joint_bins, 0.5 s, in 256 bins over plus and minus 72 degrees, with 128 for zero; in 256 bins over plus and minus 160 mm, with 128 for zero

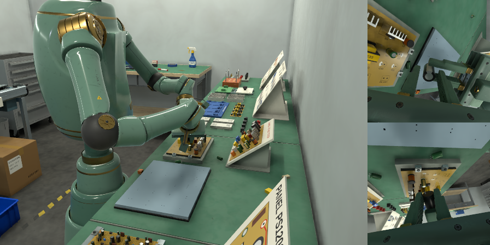R joints 20 46 -39 112 102 -74 145, 360 -129 894, 0 71 -71, -100 0 0, 21. L joints 40 16 -66 101 76 -69 85, 360 -104 908, 0 -71 -71, 2 -71 71, 34. Torso joints 388. Base. Camera 297 -1138 1306, 5 95 -32, 100 -5 0

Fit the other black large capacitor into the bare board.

128 128 128 128 128 128 128 37 128 128 128 127 128 128 128 34 128 128 128 128
